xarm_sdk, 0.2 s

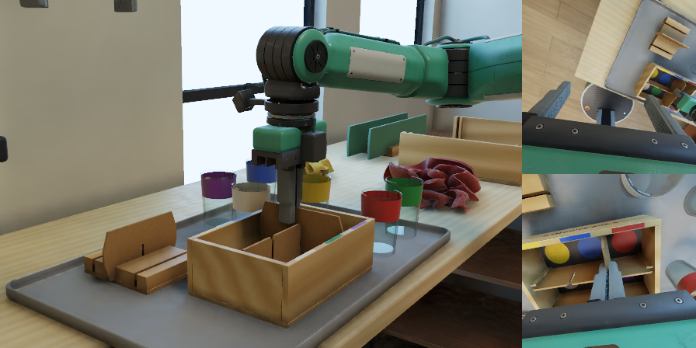R 518 -207 89, 0 -1 -100, -23 -97 1, 2. L 602 92 355, 0 0 -100, 0 -100 0, 110. Base. Camera 255 534 331, 37 -90 -23, -92 -38 1
right.set_servo_cartesian([518.5, -206.9, 88.6, 179.6, 0.0, -13.1])
right.set_gripper_position(14)
left.set_servo_cartesian([602.2, 91.8, 355.1, -179.9, 0.1, 0.0])
left.set_gripper_position(850)
base.move(0.0, 0.0, 0.0)

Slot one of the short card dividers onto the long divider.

right.set_servo_cartesian([518.6, -207.9, 69.6, 179.7, -0.1, -13.1])
right.set_gripper_position(0)
left.set_servo_cartesian([602.2, 91.7, 355.2, -179.9, 0.2, 0.0])
base.move(0.0, 0.1, 0.0)
